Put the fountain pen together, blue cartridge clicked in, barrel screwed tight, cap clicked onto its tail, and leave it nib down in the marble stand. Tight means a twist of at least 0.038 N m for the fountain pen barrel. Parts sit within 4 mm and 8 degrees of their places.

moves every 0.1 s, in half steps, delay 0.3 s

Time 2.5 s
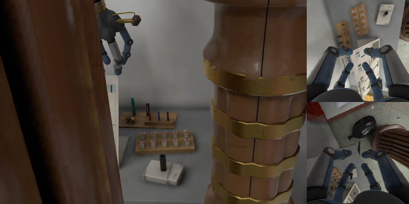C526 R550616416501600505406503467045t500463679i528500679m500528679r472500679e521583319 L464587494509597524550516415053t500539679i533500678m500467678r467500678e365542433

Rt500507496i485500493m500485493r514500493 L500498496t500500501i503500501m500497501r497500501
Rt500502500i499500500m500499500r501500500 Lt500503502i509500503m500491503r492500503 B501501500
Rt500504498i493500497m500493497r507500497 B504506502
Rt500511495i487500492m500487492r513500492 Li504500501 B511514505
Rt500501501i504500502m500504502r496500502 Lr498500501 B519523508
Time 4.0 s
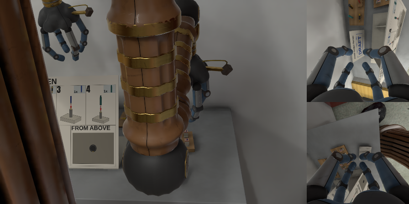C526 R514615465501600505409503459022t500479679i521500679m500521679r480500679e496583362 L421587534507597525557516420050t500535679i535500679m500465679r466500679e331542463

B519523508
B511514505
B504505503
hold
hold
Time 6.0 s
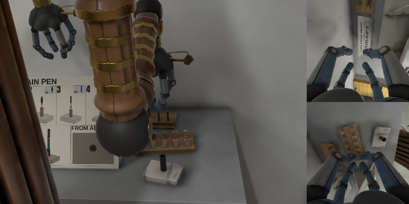C526 R495620492501600504412502452022t500479679i521500679m500521679r479500679e481583390 L411592551505598520560513421050t500535679i535500679m500465679r466500679e318543484

R494532538498492500500 L613544479490502503500e603496533
R495524528500494500500 L610546481490502501500e604496527
R496516516500496500500 L603552480490504501500e600496520
R497508508 L594558483492504501500e597496512
R498502502 L578564486494502499500e584500503
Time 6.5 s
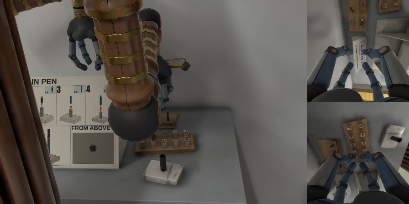C526 R493630504500600500416500445022t500479679i521500679m500521679r479500679e485582401 L442604546501600508558506419050t500535679i535500679m500465679r466500679e344542495

R498500500 L560570488496500500500e569504495
L535578494498500498500e551510489
R498498498 L516584498500502498500e536514486
L504582498e526518483
L498576498e522518482
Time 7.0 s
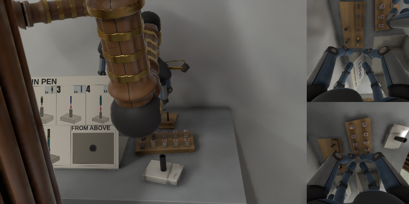C526 R493632506500600500417500444022t500479679i521500679m500521679r479500679e486581403 L464623542499600500556501417050t500535679i535500679m500465679r466500679e369542497

L496556498e515512487
L496532500
L496514500
hold
L498498498
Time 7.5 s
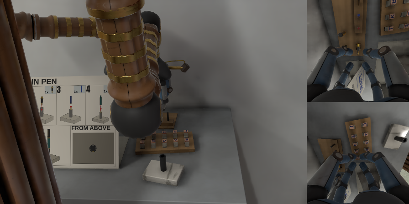C526 R493632506500600500417500444022t500479679i521500679m500521679r479500679e486581403 L465642542499600500556500417050t500535679i535500679m500465679r466500679e376546493

hold
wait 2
R498498500 L496498498
R496498500 L496498500
hold
hold
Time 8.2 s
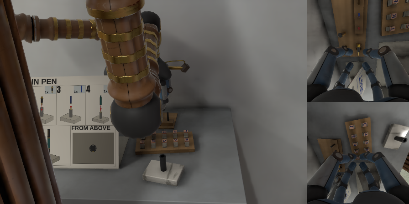C526 R493632506500600500417500444022t500479679i521500679m500521679r479500679e486581403 L465643542500600501556501417050t500535679i535500679m500465679r466500679e376546492

hold
L496508498
L496520496
L496538496498498500500
L496548496
L496548498500500498500
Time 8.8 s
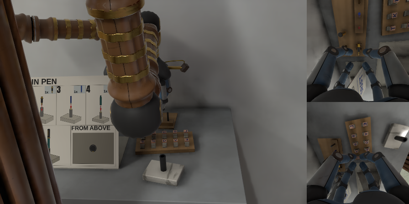C526 R492632506500600500417500444022t500479679i521500679m500521679r479500679e486581403 L464644542500600501556501417050t500535679i535500679m500465679r466500679e376547492

L496540498
L496536498
L498532496
L498524496e522496500
L498518498
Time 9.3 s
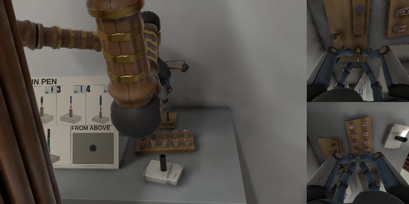C526 R492632506500600500417500444022t500479679i521500679m500521679r479500679e486581403 L464656542500600499556499417050t500535679i535500679m500465679r466500679e381549489

hold
L498510498
hold
hold
L498498498t500496500i496500500m500504500r504500500
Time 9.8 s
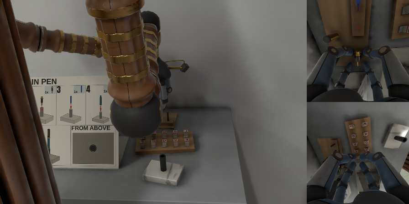C526 R492632506500600500417500444022t500479679i521500679m500521679r479500679e486581403 L464661541500600499556499417050t500535679i535500679m500465679r465500679e384549488

L500488496500502500500t500490500i491500500m500509500r510500500
L500486496t500488500i489500500m500512500r512500500
L500490496t500488500i488500500m500512500r512500500
Lt500497499i497500499m500503499r503500499
Lt500495498i493500497m500506497r507500497
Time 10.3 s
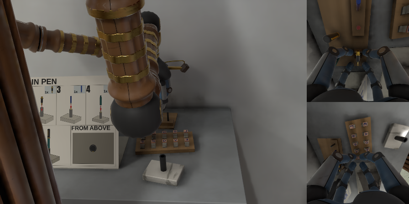C526 R492632506500600500417500444022t500479679i521500679m500521679r479500679e486581403 L464661541500600499555499417043t500531679i532500679m500468679r468500679e384549489

L498498498t500494497i492500496m500508496r508500496
hold
Lm500505499
L498498500500498500500
Lt500496498i494502498m500503499r503500499
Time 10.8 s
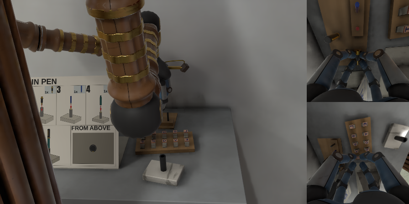C526 R492632506500600500417500444022t500479679i521500679m500521679r479500679e486581403 L464660541500600499555499417020t500520678i520500677m500480677r481500677e383549489

Lt500495498i493502497m500505498r505500498
Lt500494497i492502496m500505497
L496496498
L496484498
L498470498
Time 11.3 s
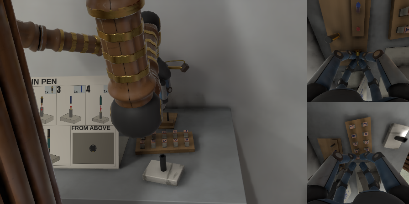C526 R492632506500600500417500444022t500479679i521500679m500521679r479500679e486581403 L464660541500600499556499417014t500518678i518499677m500484676r485500676e384549489

L496452498500500498500
R498498500 L492436497500500496500i493503497e461494512
R499500506 L484422496497500488500i492504496r505499497e435500509
R500504518 L474412497494500479500t500493496i491505495m500505497r506499496e416508499
R502510540 L466406497493500471500t500492496i489505494m500506497r507500496e405514488
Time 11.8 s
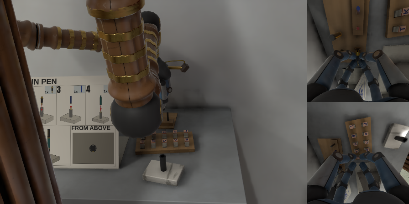C526 R492632506500600500417500444022t500479679i521500679m500521679r479500679e486581403 L464654541501600499556499417012t500518677i518498677m500486675r486500676e379549490

R504516559 L462400496491500467500i488505494m499507496r507500496e404514480
R507522573 L460398496491500467500e412516473
R508522581502498500500 L462398496491500467500e425516470
R510520577 L462398496491502467500e435514469
R509518565 L462396496491502467500e445512470
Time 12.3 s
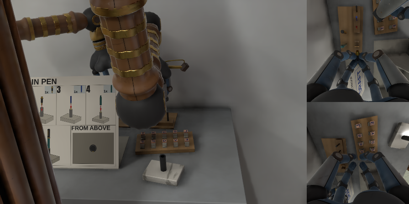C526 R493635514500600499417500444022t500479679i521500679m500521679r479500679e489579411 L458629541522598496554485417011t500517677i518499677m500487675r487500675e355552487

R505510545 L464396494492500465500i489506493m500506497e453510471
R502504524 L465398492490500465500e461508472
R501502508 L464402494491502467500e468506477
L470412495493502471500e478504484
L480436496494502479500e487502491
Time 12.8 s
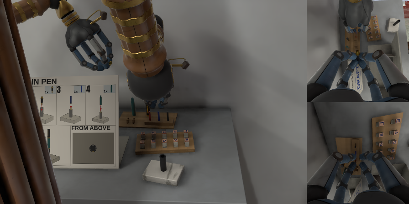C526 R495641534500600499417499444022t500479679i521500679m500521679r479500679e494573429 L449601540551586491546464419011t500517677i517499677m500487674r487501675e336557477

L488462497495500485500t500491495i489507494m499505497e494500497
L496482498
Lt500493496i491507495m499502499r504499498
R500498498 Lt500494497i493507496m499500500r502499499
hold
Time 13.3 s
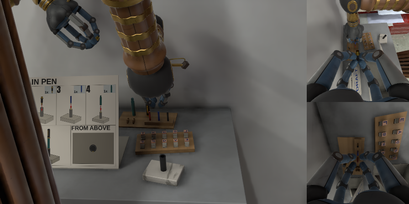C526 R495641535500600500417500444022t500479679i521500679m500521679r479500679e494572430 L442581539569571486536450421011t500517677i517499676m500487675r487501675e330559471

hold
hold
hold
R502498496 L502498496
hold
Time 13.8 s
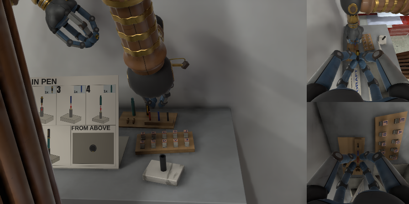C526 R495641535500600500417500444022t500479679i521500679m500521679r479500679e494572430 L442580539569571486535450421012t500518678i518499677m500486675r486500675e330559471

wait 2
R500506498
R500516498
R500528498 Lt501493496i492506496r502500499
R502538498
R502536496
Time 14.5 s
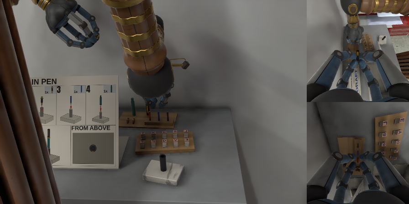C526 R495642535500600500417500444022t500479679i521500679m500521679r479500679e494572430 L442580539569571486535450421012t500518678i518499677m500486675r486500675e330559471

R500530496
R500524498
R500518498
R500508498
R500502496
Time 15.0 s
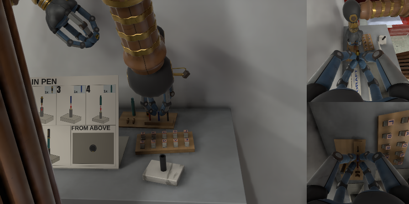C526 R496651535500600500417500444022t500479679i521500679m500521679r479500679e494572431 L442580539569571486535450421012t500517677i518499677m500486675r486500675e330559471

hold
hold
R502498498500502500500t500503500i497500500m500497500r503500500 Lr501501500
R502498498500504500500t500505500i495500500m500495500r505500500
R500498498t500505500i495500500m500495500r506500500
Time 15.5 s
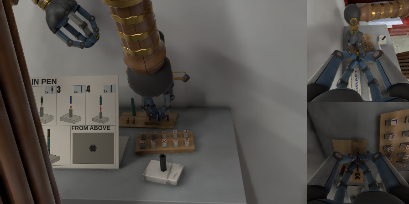C526 R495654535500600500417500444022t500479679i521500679m500521679r479500679e494572431 L442580539569571486535450421012t500517677i518499677m500486675r486500675e330559471

Rt500505500i494500500m500494500r506500500
R500498498500498500500t500505500i494500500m500494500r506500500
Rt500505500i494500500m500494500r506500500
Rt500506499i494500499m500494499r507500499
R500496496t500506499i493500499m500493499r507500499
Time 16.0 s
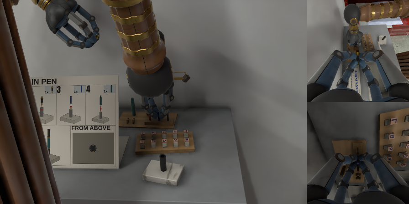C526 R496654535500600500416500445012t500485679i516500679m500516679r485500679e494572431 L442580539569571486535449421012t500517677i518499677m500486675r486501676e330559471

R500488496t500505497i491500495m500491495r509500495
R500474498t500513491i479500486m500479486r521500486
R500450498t500520485i469500476m500469476r531500476
R500432498500498500500t500522485i468500476m500468476r533500475
R498420498500498502500t500521486m500469477r532500476
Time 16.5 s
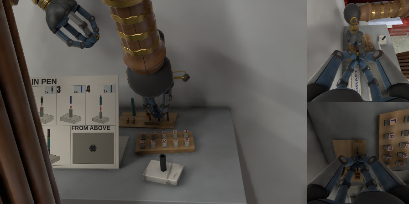C526 R496653535500600500417500444003t500489680i512500681m500512681r489500681e494572430 L442580539569571486535450421012t500517677i518499677m500486675r486501676e330559471

R490414499501500506500
R476406500502500516500
R464398498504500524500
R458392500503500528500
R454390499503500530500
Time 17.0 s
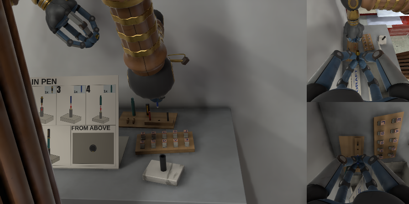C526 R494634535498600501417499444000t500490678i510500679m500510679r490500679e494572429 L442580539570570486535449421012t500517677i518499677m500486675r486501676e330559471

R454388499503500530500 Lt501493496m499500500r502500499
R454388497505500531500
R452388497505498533500
R452388499505498533500e515482530
R452388499505500533500e529478529
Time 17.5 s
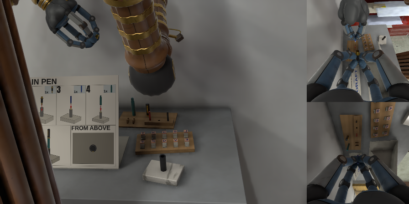C526 R482605535474596506419482444000t500490678i510500679m500510679r490500679e495571432 L442580539570570486535449421012t500517677i518499677m500486675r486501676e330559471

R454392497503500532500e529478527
R460400500503498530500e521480528
R462416500503498526500e526482523
R464446500504500521500e527488513
R468476499501500514500e520494504
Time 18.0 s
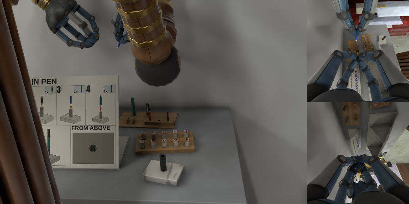C526 R468575535449585511427463442000t500490678i510500679m500510679r490500679e499567437 L442580539570570486535449421012t500517677i518499677m500486675r486500676e330559471

R474500501e508498501 Lt501493496i491506495m501500500
R482510500
R490510499502500502500
hold
hold
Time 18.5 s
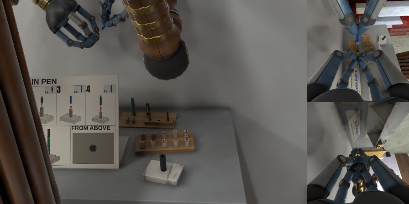C526 R459563536437577512433454441000t500490678i510500679m500510679r490500679e504565439 L442580539569571486535450421012t500517677i518499677m500485675r486500676e330559471

Lt501493496m499501499
R500498496 Lt501493496i490506494m499502499r502500498
R494500497500500498500 Lt501492496r503500498
R490504497 Lt501492495
R490506497500500498500 Lt501492496
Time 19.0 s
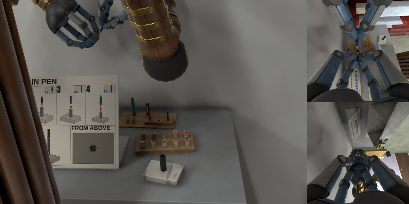C526 R457565536436576513434454441000t500490678i510500679m500510679r490500679e503566439 L442580539569571486535450421012t500517677i518499677m501485675r486500676e330559471

R494506497 Lt501492496r502500499
R494506497 Lt501492496i490507494
R496506498 Lt501492495
Lt501492495i489507494m500503498r503500498
Lt501491495i488507494m500505498r505500498
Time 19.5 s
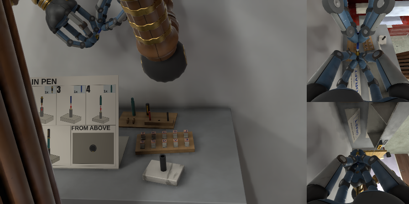C526 R455566537437577512433455441000t500490678i510500679m500510679r490500679e502566438 L442580539569571486535450421012t500517677i518499676m500486675r486500675e330559471

R498500498 Lt501491495i487508493m501505497r506500497
Lt501491495
Lt501491495i488508493
R494506497498498498500 Lt501492495
R488512501496498498500 Lt502492495i488509493m500504498
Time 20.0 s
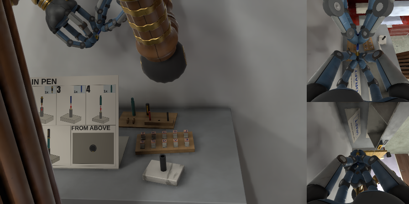C526 R455567537437577513433455441000t500490678i510500679m500510679r490500679e502566438 L442580539569571486535450421011t500517677i517498676m500486675r487500675e330559471

R484516502494496497500 Lt502491495
R482520502494496495500 Lt502492496
R480522502494496495500 Lt501493496m501505497
R480522502494496497500 Lt501494496m501506496
R484516498 Lt500496498i492505496m501508496r508500496
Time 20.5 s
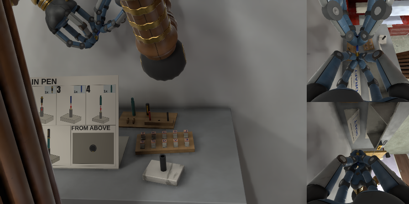C526 R454568537438578510433454441000t500490678i510500679m500510679r490500679e502565440 L442581539569571486536450421011t500516676i517497676m499485675r486500675e330559471

L507494495
hold
hold
R496506496502500504500 L507494495502502502500
R500506496503500510500 L509492495503502508500
